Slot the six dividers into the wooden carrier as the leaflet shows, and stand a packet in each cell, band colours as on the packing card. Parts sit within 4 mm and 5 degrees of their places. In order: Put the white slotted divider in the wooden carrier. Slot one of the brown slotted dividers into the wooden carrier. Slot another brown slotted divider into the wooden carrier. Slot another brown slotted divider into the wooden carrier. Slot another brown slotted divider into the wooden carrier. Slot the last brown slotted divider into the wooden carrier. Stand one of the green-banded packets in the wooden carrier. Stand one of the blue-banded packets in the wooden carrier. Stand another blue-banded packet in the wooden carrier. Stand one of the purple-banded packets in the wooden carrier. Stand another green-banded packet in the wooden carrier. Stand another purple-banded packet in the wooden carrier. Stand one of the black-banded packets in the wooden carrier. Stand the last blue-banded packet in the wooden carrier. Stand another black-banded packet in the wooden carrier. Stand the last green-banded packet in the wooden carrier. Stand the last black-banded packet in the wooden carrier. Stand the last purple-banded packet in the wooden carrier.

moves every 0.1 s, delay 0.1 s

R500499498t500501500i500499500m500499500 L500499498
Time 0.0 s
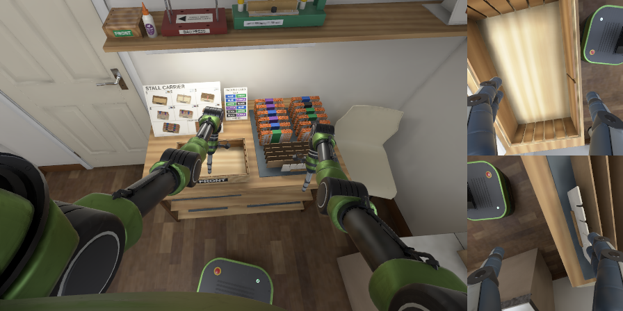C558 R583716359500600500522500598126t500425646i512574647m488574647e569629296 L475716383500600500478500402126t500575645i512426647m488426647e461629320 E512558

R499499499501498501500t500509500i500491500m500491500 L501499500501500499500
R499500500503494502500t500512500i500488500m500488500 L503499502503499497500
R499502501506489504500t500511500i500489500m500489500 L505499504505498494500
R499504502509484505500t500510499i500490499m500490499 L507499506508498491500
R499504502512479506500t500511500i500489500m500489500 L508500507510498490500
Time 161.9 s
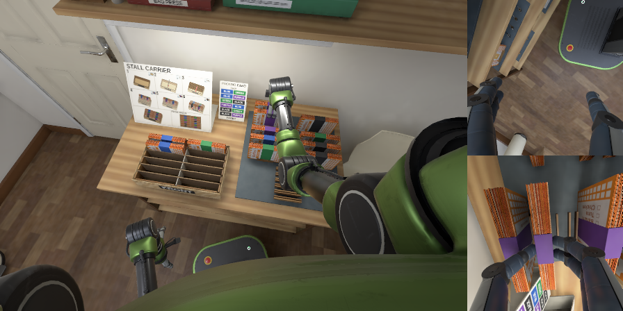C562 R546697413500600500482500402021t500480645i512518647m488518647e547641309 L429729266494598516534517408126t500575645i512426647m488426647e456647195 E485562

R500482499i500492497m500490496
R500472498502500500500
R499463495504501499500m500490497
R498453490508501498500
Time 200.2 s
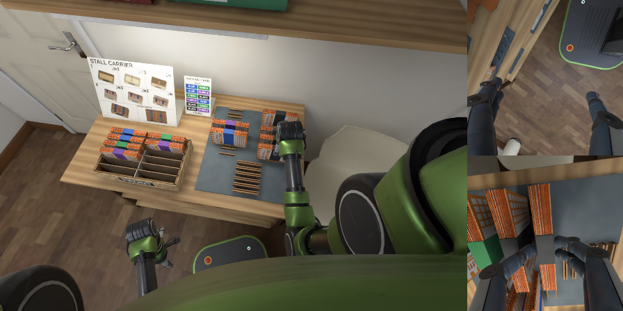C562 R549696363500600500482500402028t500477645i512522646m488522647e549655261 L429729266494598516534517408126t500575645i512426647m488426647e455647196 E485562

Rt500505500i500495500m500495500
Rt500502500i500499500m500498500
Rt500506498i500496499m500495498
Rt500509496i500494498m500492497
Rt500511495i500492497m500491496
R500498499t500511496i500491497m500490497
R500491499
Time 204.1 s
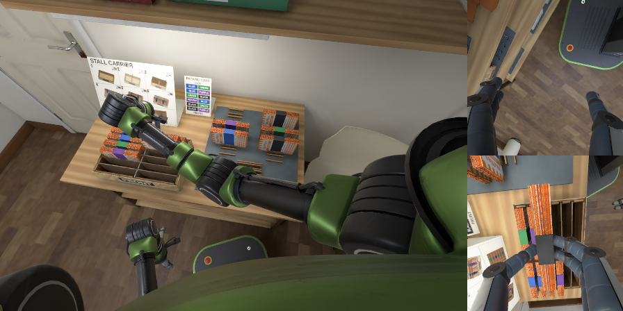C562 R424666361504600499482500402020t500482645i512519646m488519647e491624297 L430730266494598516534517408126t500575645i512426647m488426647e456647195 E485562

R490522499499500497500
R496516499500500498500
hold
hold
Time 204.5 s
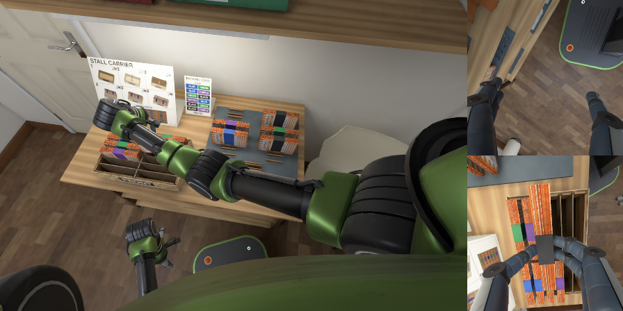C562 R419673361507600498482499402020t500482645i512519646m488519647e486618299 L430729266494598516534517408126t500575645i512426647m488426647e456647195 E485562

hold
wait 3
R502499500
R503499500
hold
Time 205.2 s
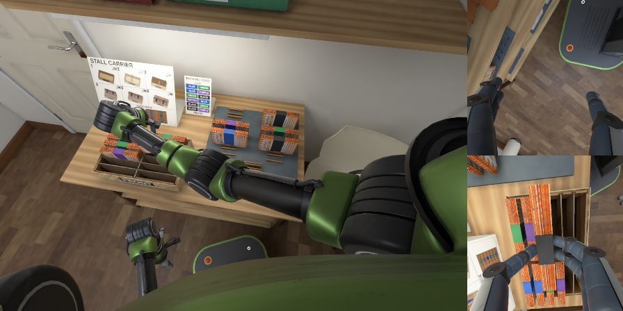C562 R419674361507600498482499402020t500482645i512519646m488519647e486618299 L430729266494598516534517408126t500575645i512426647m488426647e456647195 E485562

hold
Rt500509497i500491497
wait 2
R502504500499500499500
R502510500
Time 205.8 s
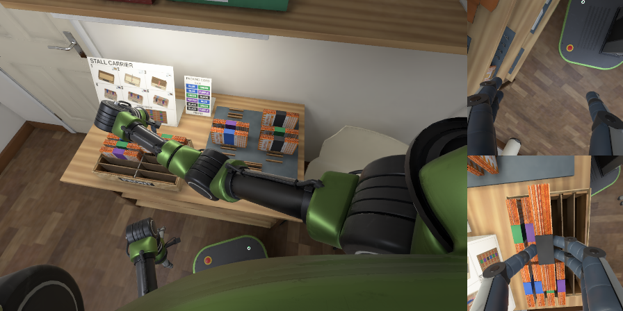C562 R419674361507600498482499402020t500481645i512519646m488518647e486618299 L430729266494598516534517408126t500575645i512426647m488426647e456647195 E485562

R501513500
R500513500
R498511500
R498511500500500501500
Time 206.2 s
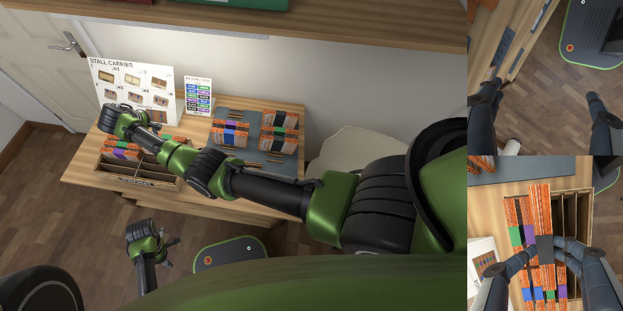C562 R419678361508600497482499402020t500481645i512519646m488518647e485617300 L430729266494598516534517408126t500575645i512426647m488426647e456647195 E485562

R501513499501500503500
R505517498502500505500
R508522496503500506500
R509525495504500506500
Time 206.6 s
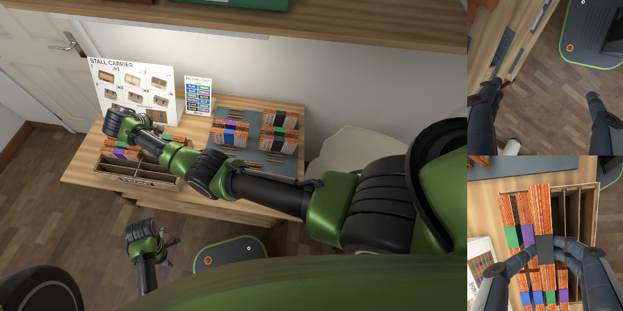C562 R419683361505600498482499402020t500481645i512519646m488518647e486618299 L430730266494598516534517408126t500575645i512426647m488426647e456647195 E485562

R507527494505499504500
R504527494505500502500
R502524496
R501520498
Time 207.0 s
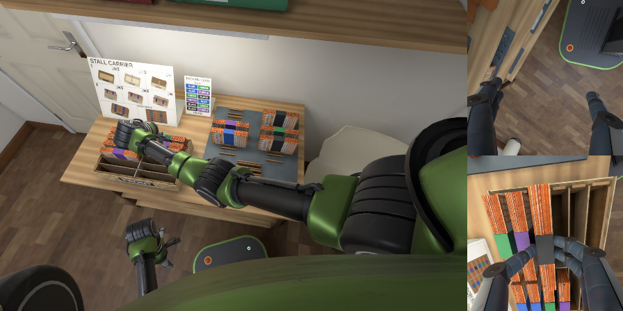C562 R421692360501600503482503402020t500481645i512519646m488518647e490624296 L429729266494598516534517408126t500575645i512426647m488426647e456647195 E485562

R501513499
hold
hold
hold
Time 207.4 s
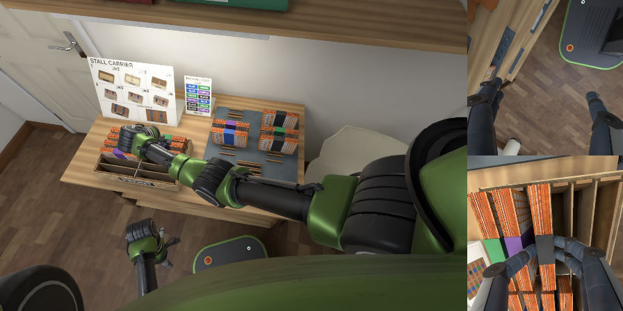C562 R421696359501600504482504402020t500481645i512519646m488518647e489624296 L430730266494598516534517408126t500575645i512426647m488426647e456647195 E485562

hold
Rt500505499i500495499m500495499
Rt500499500i500499500m500499500
R501498499t500499500i500502500m500502500
R501497499t500497500i500503500m500503500
R501492499i500503500m500503500
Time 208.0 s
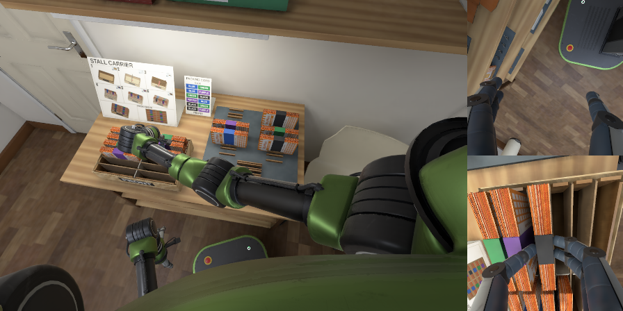C562 R421696359501600504482504402023t500479645i512519647m488519647e489624296 L430729266494598516534517408126t500575645i512426647m488426647e456647195 E485562

R502486499
R504477500
R508471502
R521473507m500501500
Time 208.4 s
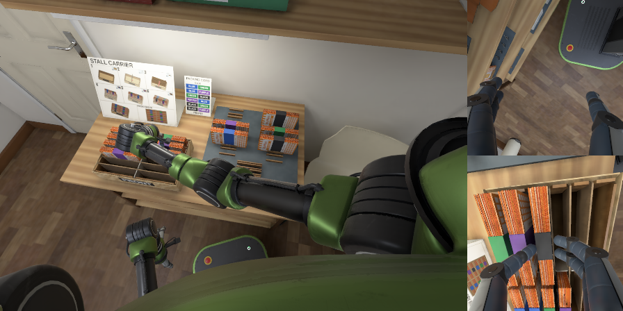C562 R421694359501600504482504402027t500478645i512522647m488522647e490625295 L430729266494598516534517408126t500575645i512426647m488426647e456647195 E485562

R535480512499500500500t500499500
R550489517i500501500
R559495519t500499500
R566498522499500500500t500499500m500500499
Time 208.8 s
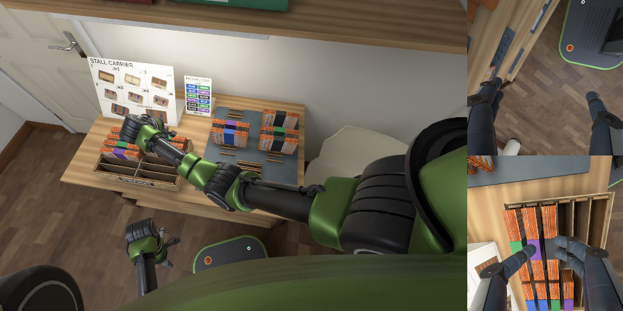C562 R429686363501600503482504402028t500477645i512522647m488523647e497631295 L430730266494598516534517408126t500575645i512426647m488426647e456647196 E485562

R569499523
R570499523499500500500
R570499523
R570499524499499500500
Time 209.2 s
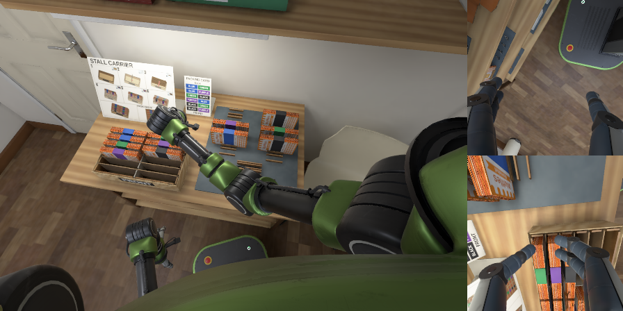C562 R450685370501600502482502402029t500476645i512523647m488523646e511640294 L429729266494598516534517408126t500575645i512426647m488426647e456647195 E485562

R570499524
R569499524499500500500
R568500523
R563500521499500500500
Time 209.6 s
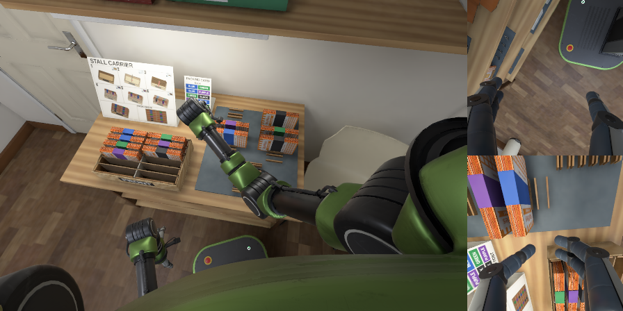C562 R472685378500600501483501402030t500476645i512523647m488523646e522645293 L429729266494598516534517408126t500575645i512426647m488426647e456647195 E485562

R556502518
R543506514
R530509509
R517508505
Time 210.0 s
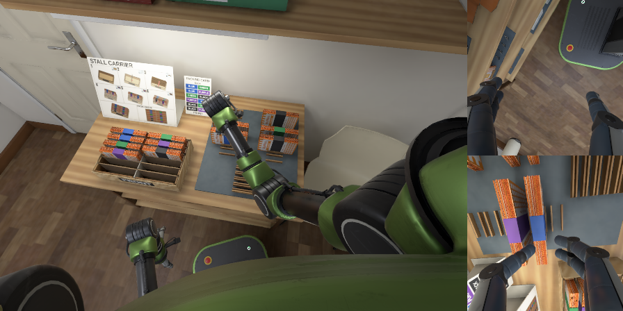C562 R490686384500600500483500401030t500476645i512523647m488523646e530647293 L429729266494598516534517408126t500575645i512426647m488426647e456647195 E485562

R509505502
hold
hold
hold
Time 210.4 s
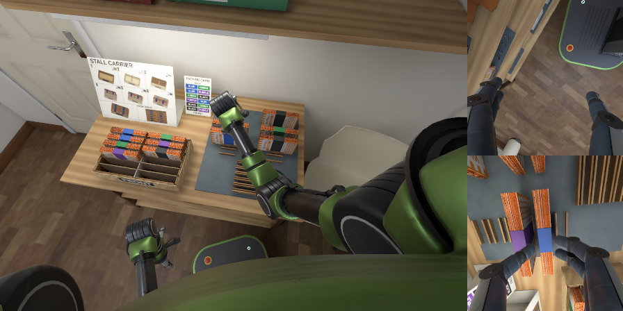C562 R494688385500600500483500401030t500476645i512523647m488523646e531647293 L429729266494598516534517408126t500575645i512426647m488426647e456647195 E485562

R501508499
R501516499500501500500
R501522499
R501522499
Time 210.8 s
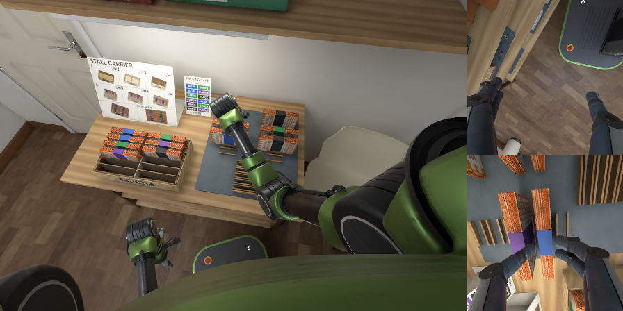C562 R495691385500600500482500402030t500476645i512523647m488523646e532648292 L429729266494598516534517408126t500575645i512426647m488426647e456647195 E485562

R500516499
hold
hold
hold
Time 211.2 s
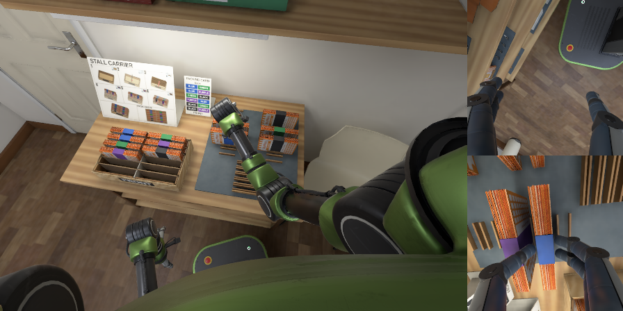C562 R495696385500600500482500402029t500476645i512523647m488523646e532648292 L429729266494598516534517408126t500575645i512426647m488426647e456647195 E485562

hold
hold
Rt500499500
hold
hold
R500500499
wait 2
Rt500505500i500494500m500496500
hold
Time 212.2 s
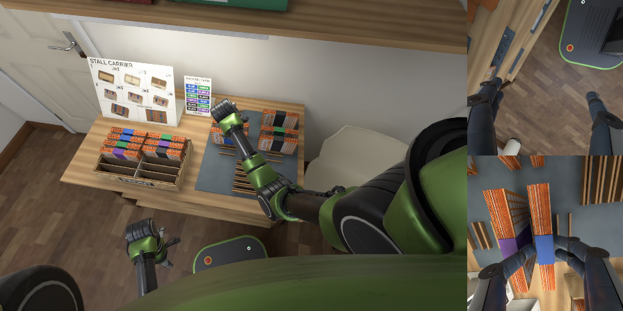C562 R495697385500600500482500402030t500476645i512523647m488523646e532648292 L429729266494598516534517408126t500575645i512426647m488426647e456647195 E485562

Rm500496500
Rt500505500m500496500
Rt500499500i500499499m500499500
Rt500504498i500495498m500498499
Rt500508497i500492497m500494498
Rt500512496i500490497m500492498
R500494499m500493498
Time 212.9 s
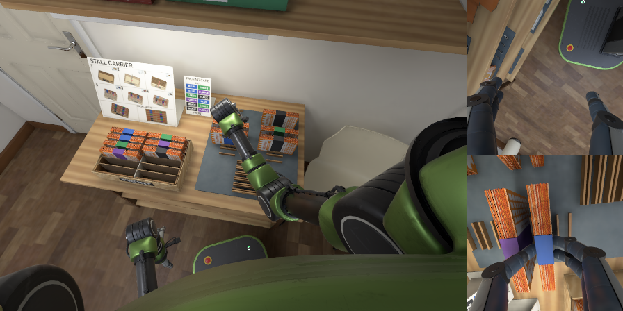C562 R495697385500600500482500402022t500480645i512519647m488519646e532648292 L429729266494598516534517408126t500575645i512426647m488426647e456647195 E485562

R500486499
R500476499
R500467499
R501457499500501500500m500493497
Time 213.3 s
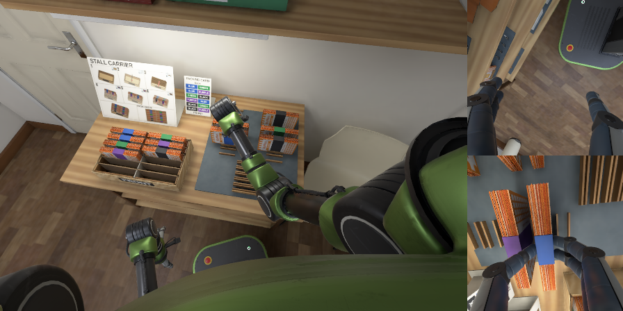C562 R494694385500600500482500402020t500481645i512518647m488519646e532648292 L429729266494598516534517408126t500575645i512426647m488426647e456647195 E485562

R501446499500502500500
R497441498
R491441495500502500500
R480451490
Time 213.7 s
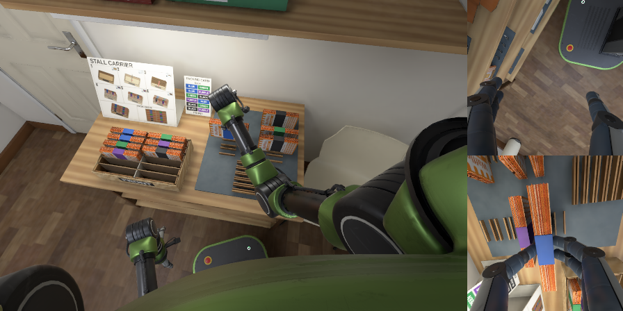C562 R494679385500600500480500402020t500481645i512518647m488518646e530647294 L429729266494598516534517408126t500575645i512426647m488426647e456647195 E485562

R466466483
R453480477499500499500
R442490472
R436495470
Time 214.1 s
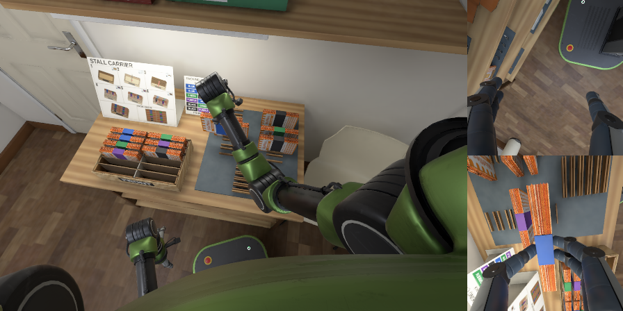C562 R485666381500600500479500402020t500481645i512518647m488518646e525644297 L429729266494598516534517408126t500575645i512426647m488426647e456647195 E485562

R433498469
R432499468499499500500
R432499467
R432499467
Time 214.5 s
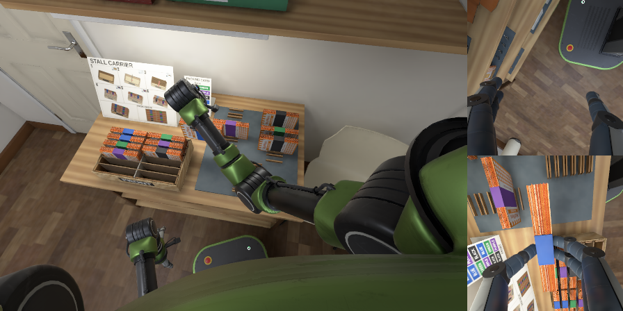C562 R464665372501600500480500402020t500481645i512518647m488518646e515641296 L429729266494598516534517408126t500575645i512426647m488426647e456647195 E485562

R432499467500499500500
R433498468500499499500
R433498468
R438498470500499500500
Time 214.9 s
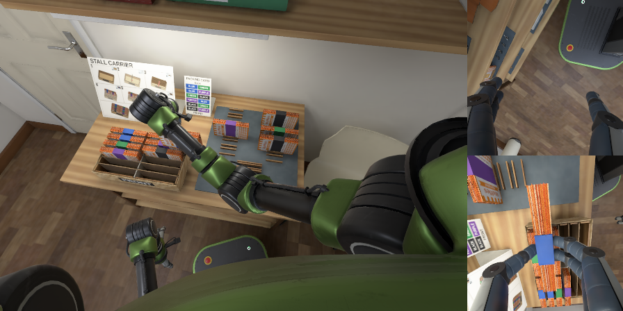C562 R443666362502600499481499402020t500481645i512518647m488518646e503635295 L429729266494598516534517408126t500575645i512426647m488426647e456647195 E485562

R445498473
R456502479500499500500
R467510485499499498500
R478518490499500497500
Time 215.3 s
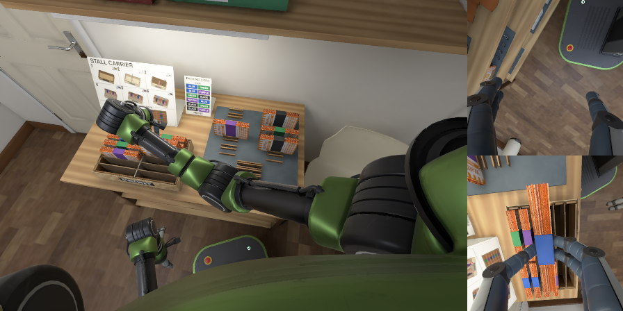C562 R424666354503600499482500402020t500481645i512518647m488518646e492627294 L430730266494598516534517408126t500575645i512426647m488426647e456647195 E485562

R487523495499500496500
R493520498
R497512499
R500505499
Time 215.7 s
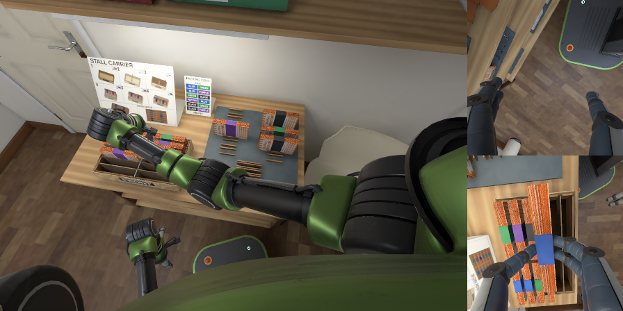C562 R418672352507600498482499402020t500481645i512518647m488518646e487622294 L430729266494598516534517408126t500575645i512426647m488426647e456647195 E485562

hold
hold
hold
hold
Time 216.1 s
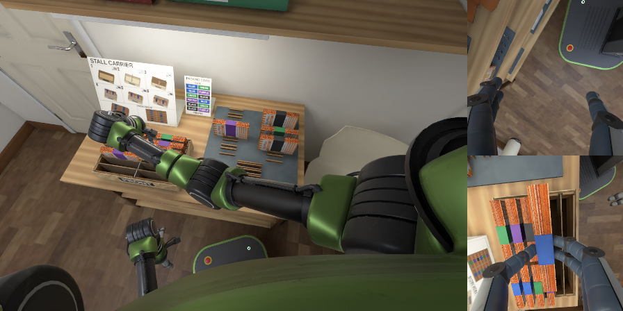C562 R417674352507600498482499402020t500481645i512518647m488518646e486622294 L430729266494598516534517408126t500575645i512426647m488426647e456647195 E485562

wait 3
R502498500
hold
hold
R502505500500500498500
R502511500500501497500
R501514500
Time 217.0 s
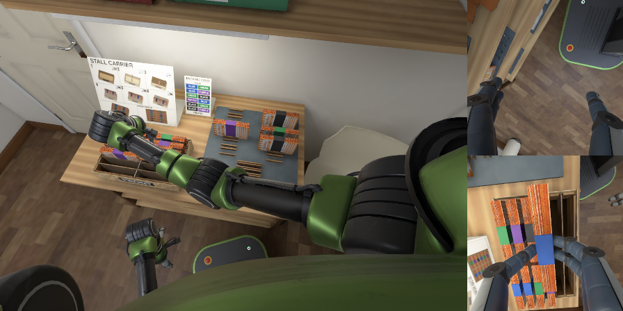C562 R418675352508600498482499402020t500481645i512518647m488518646e486622294 L430729266494598516534517408126t500575645i512426647m488426647e456647195 E485562

R500514500
R499512500
R498511500500500501500
R501513499501500503500
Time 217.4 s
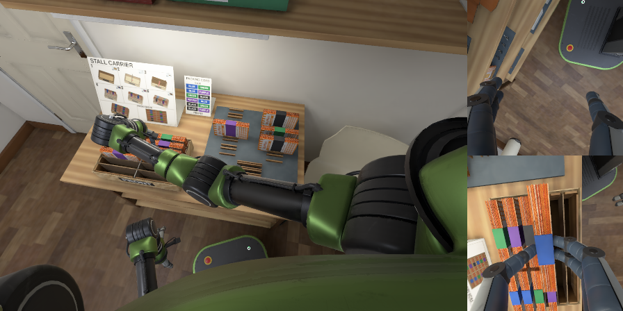C562 R417679352510599498481500402020t500481645i512518647m488518646e485619295 L430729266494598516534517408126t500575645i512426647m488426647e456647195 E485562

R504516497501500505500
R508521496503500506500
R509525495504500506500
R507527495505500504500
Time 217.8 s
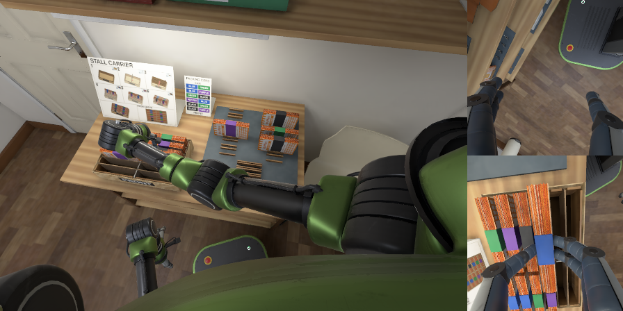C562 R418684352506600499481500402020t500481645i512518647m488518646e487622294 L430729266494598516534517408126t500575645i512426647m488426647e456647195 E485562

R504528495504500502500
R501525496
R501521497502500500500
R501513498
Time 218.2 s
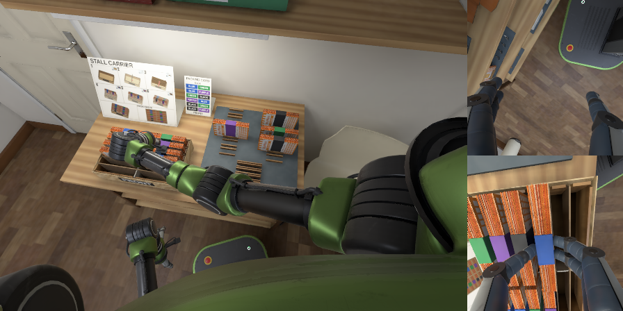C562 R419694351503600503481504402020t500481645i512518647m488518646e489626292 L430729266494598516534517408126t500575645i512426647m488426647e456647195 E485562

hold
hold
hold
hold
Rt500505499i500495499m500496499
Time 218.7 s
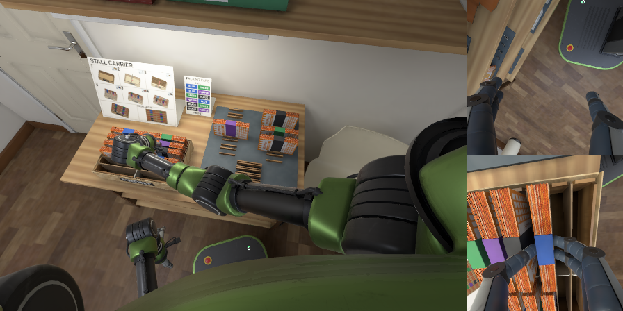C562 R419697351503600504481505402020t500481645i512518647m488518646e489626291 L430729266494598516534517408126t500575645i512426647m488426647e456647196 E485562

R501499500t500500501i500499500m500500501
R501498500t500498500i500502500m500502500
R501497500t500497500i500503500m500503500
R501493499t500498499
R502487499i500502500
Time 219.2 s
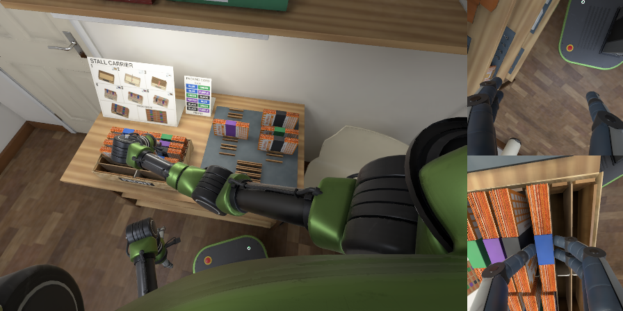C562 R419696351503600504481505402024t500479645i512520647m488520646e489626291 L430729266494598516534517408126t500575645i512426647m488426647e456647196 E485562

R503477500
R507470501
R520472503i500502500
R536479505t500499500
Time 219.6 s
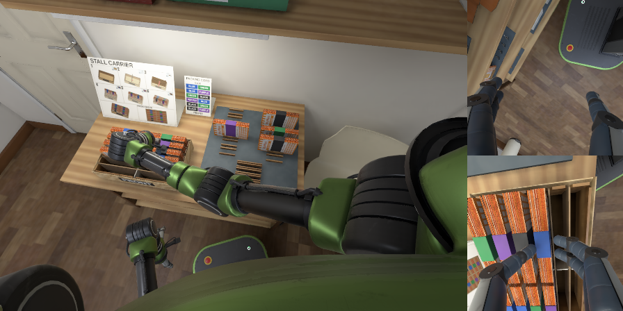C562 R419691351503600504481505402027t500478645i512522647m488522646e491628291 L430729266494598516534517408126t500575645i512426647m488426647e456647196 E485562

R550488509m500501500
R560494511499499500500
R567497512
R570499512t500499501
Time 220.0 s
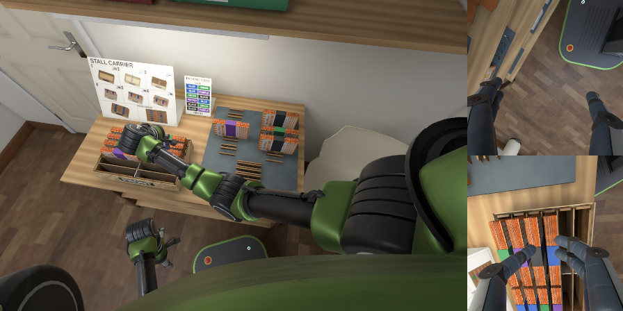C562 R430686353503600504481505402029t500477645i512523647m488522646e501637289 L430729266494598516534517408126t500575645i512426647m488426647e456647196 E485562

R572499512499500500500
R572499513
R572499513
R572500513500500500500
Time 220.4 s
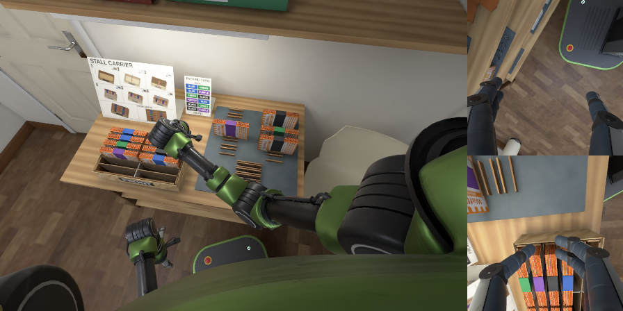C562 R454685357502600503482503402030t500476646i512523647m488523646e516645286 L429729266494598516534517408126t500575645i512426647m488426647e456647196 E485562

R572500512
R573499513500500500500
R573499513499500500500
R572499513
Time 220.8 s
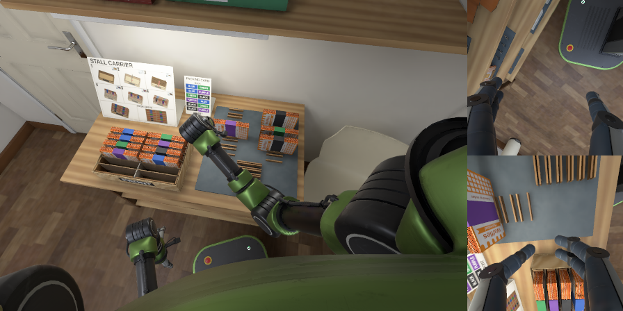C562 R477685362502600503482503402030t500476646i512523647m488523646e529651281 L429729266494598516534517408126t500575645i512426647m488426647e456647196 E485562

R572500513
R572500512500499500500
R572499512
R572499512
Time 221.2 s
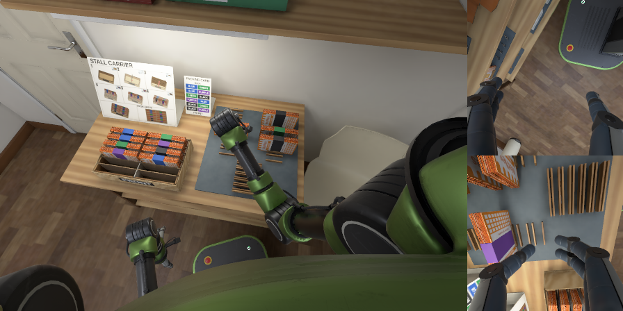C562 R500685366501600501482502402030t500476646i512523647m488523646e539653277 L429729266494598516534517408126t500575645i512426647m488426647e456647196 E485562

R572499512500500500500
R572499513
R571500512499500500500
R569499512
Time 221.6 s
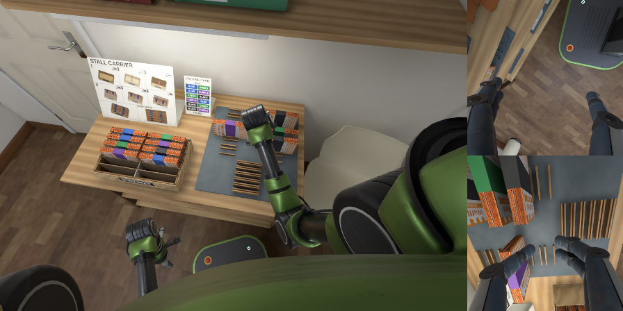C562 R523685370501600501483501402030t500476646i512523647m488523646e544654273 L429729266494598516534517408126t500575645i512426647m488426647e456647196 E485562

R564500511
R557501510500500500500
R544506508
R531509505
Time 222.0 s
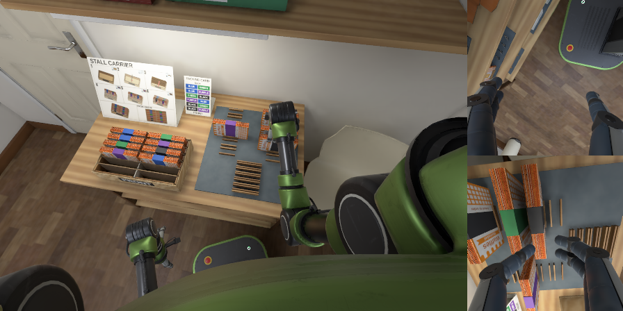C562 R543686374500600500483500402030t500476646i512523647m488523646e547654274 L429729266494598516534517408126t500575645i512426647m488426647e455647196 E485562

R517508502
R508505500
hold
hold
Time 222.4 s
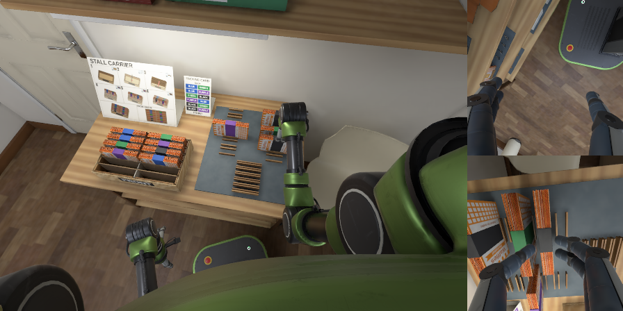C562 R551688375500600500483500402030t500476646i512523647m488523646e549654274 L429729266494598516534517408126t500575645i512426647m488426647e455647196 E485562

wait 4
R499499499
hold
hold
hold
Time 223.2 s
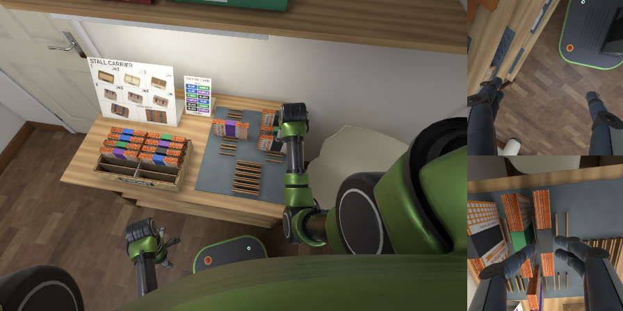C562 R551688375500600500483500402030t500476646i512523647m488523646e549654274 L429729266494598516534517408126t500575645i512426647m488426647e455647196 E485562

R499508498
R499516498
R499522498
R500522499
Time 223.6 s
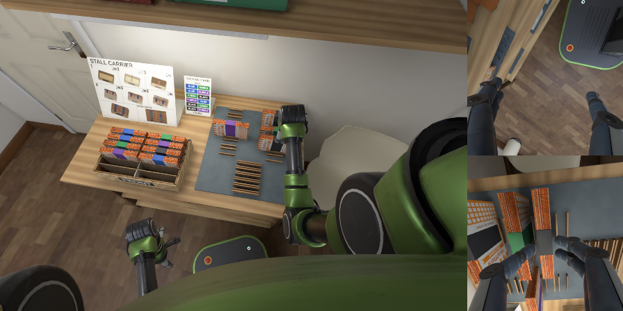C562 R551691375500600500483500402030t500476646i512523647m488523646e549654274 L429729266494598516534517408126t500575645i512426647m488426647e455647196 E485562

R500516499
hold
hold
hold
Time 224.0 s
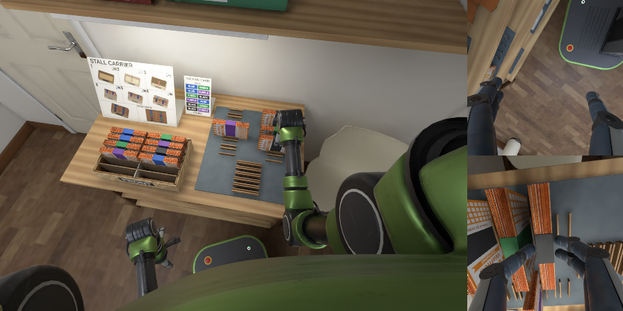C562 R551696375500600500483500402030t500476646i512523647m488523646e549654273 L429729266494598516534517408126t500575645i512426647m488426647e455647196 E485562

hold
Rt500505500i500495500m500497501
Rt500506500i500494500m500496501
Rm500495500
Rt500506500i500494500m500494500
